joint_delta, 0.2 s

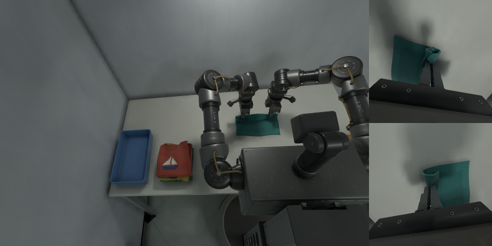R joints 106 6 -120 90 -62 20 85, 525 -80 48, -8 0 -100, -100 2 8, 4. L joints 106 6 -120 90 -62 20 83, 527 80 48, -7 0 -100, 100 -2 -7, 4. Torso joints 634. Base. Camera -182 278 1074, 55 13 -83, 1 -99 -14

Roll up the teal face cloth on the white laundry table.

R510519512586512393556496 L508521511577514402547499
